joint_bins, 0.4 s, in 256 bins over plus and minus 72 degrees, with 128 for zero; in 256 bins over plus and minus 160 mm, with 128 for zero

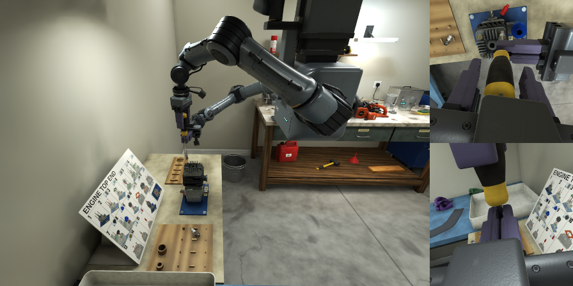R joints 50 53 -75 105 -5 30 59, 498 -35 337, 18 98 0, 98 -18 0, 6. L joints 125 -1 -116 82 -68 39 154, 499 -31 419, 0 -1 -100, -31 -95 1, 52. Torso joints 721. Base. Camera 354 832 772, 1 -89 -46, -100 -1 0

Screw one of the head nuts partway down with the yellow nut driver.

128 128 128 128 128 128 128 0 129 128 127 128 130 129 129 49 128 128 128 128
